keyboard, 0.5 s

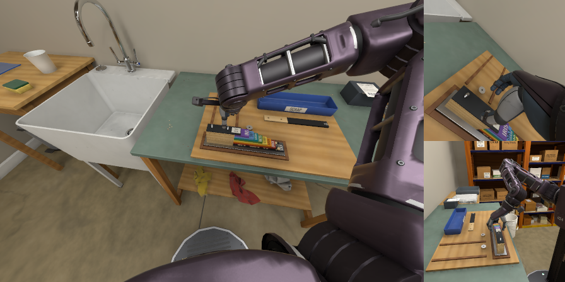R 44 327 350, 0 100 0, 15 0 99, 45, tips 13 10 104, 20 68 105, 5 68 105, -8 34 55, -18 33 50. Base. Camera 1305, 0 79 62, 100 0 0

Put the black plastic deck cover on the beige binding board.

> a11 f28 s5 x1
